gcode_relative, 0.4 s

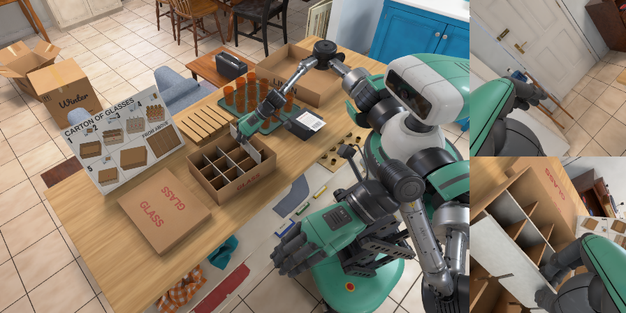R 499 -309 142, 19 -30 -94, 90 43 5, 0, tips 16 39 124, 24 53 126, 7 52 125, -10 43 56, -22 42 51. L 525 307 455, 27 4 -96, -95 -17 -27, 96, tips 15 12 123, 21 -106 124, 4 -106 125, -13 -107 122, -28 -104 102. Base. Camera 679 534 1029, -10 -65 -75, -97 22 -5

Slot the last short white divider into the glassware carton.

T1 G91 G1 X-0.4 Y0.6 Z-12.0 A-0.1 B0.2 C0.7 S0.0
